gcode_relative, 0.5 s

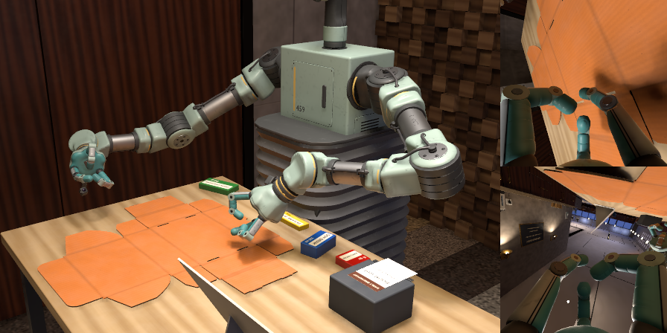R 677 -191 139, 34 94 -5, -89 34 30, 9, tips 0 0 146, 17 9 108, -16 10 109. L 456 129 49, 47 -55 -69, -86 -8 -51, 10, tips 0 0 147, 16 -10 108, -17 -10 109. Base. Camera 1166 1147 657, -56 -76 -34, -80 60 -1

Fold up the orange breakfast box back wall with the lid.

T1 G91 G1 X14.4 Y4.7 Z-35.7 A-11.9 B32.4 C-16.4 S10.1
T2 G91 G1 X-7.6 Y-0.2 Z-7.7 A-0.6 B0.6 C-0.5 S9.9
